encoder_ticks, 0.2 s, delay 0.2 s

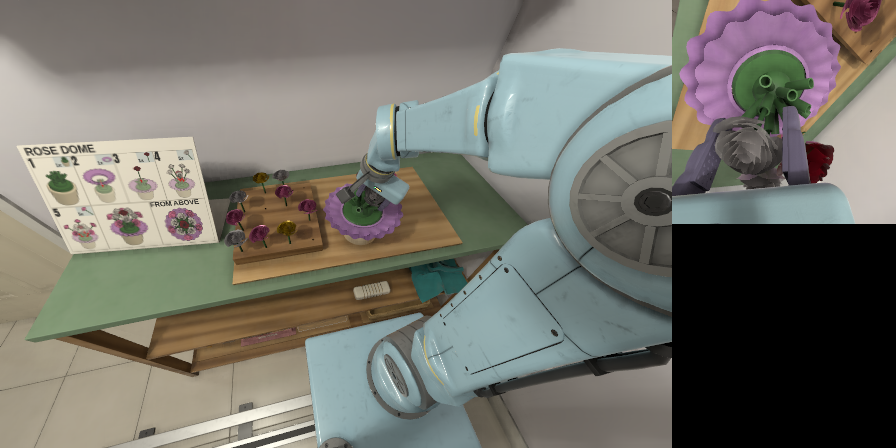R joints -12 -7 -13 129 -2 48 23, 403 20 986, 30 15 -94, 63 71 31, 51. Torso joints 386. Camera 15 168 1369, 62 -13 -77, -21 -98 0
1909,1968,1905,3511,2030,2594,2306,51,386

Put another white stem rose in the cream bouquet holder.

1909,1970,1906,3512,2031,2589,2307,61,386
